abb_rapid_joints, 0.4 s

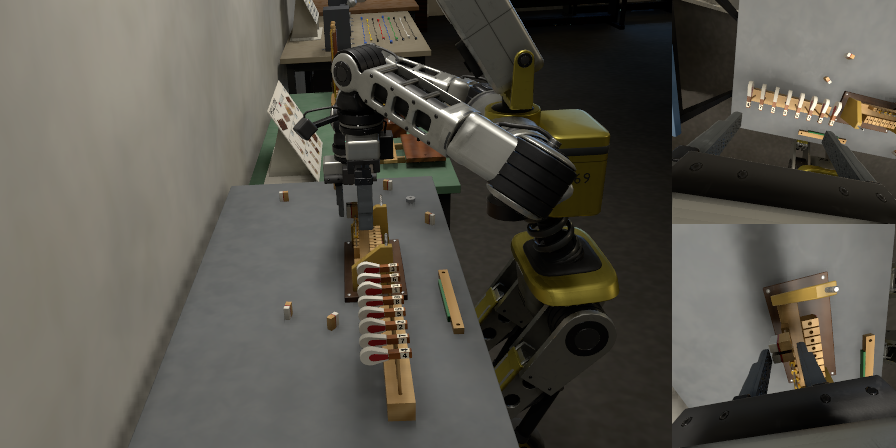R joints 108 33 -103 118 -78 81 -7, 354 -89 918, 0 0 -100, -100 0 0, 35. L joints 149 64 -115 111 -57 108 -134, 331 300 1103, 0 0 -100, 0 -100 0, 110. Torso joints 339. Base. Camera 341 1230 1522, 3 -90 -43, -100 -1 -6
T_ROB_R: MoveAbsJ [108.3,33.0,-102.9,118.4,-77.7,80.6,-7.5], vmax, fine, tool0;
T_ROB_R: g_MoveTo 35.4;
T_ROB_L: MoveAbsJ [149.0,64.5,-115.5,111.1,-57.3,108.3,-133.6], vmax, fine, tool0;
T_ROB_L: g_MoveTo 110.0;
Set_torso [338.5];
Set_base [0.0,0.0,0.0];

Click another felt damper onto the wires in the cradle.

T_ROB_R: MoveAbsJ [109.1,33.0,-102.2,118.2,-76.7,81.5,-7.7], vmax, fine, tool0;
T_ROB_R: g_MoveTo 47.9;
Set_base [-0.2,0.0,0.0];
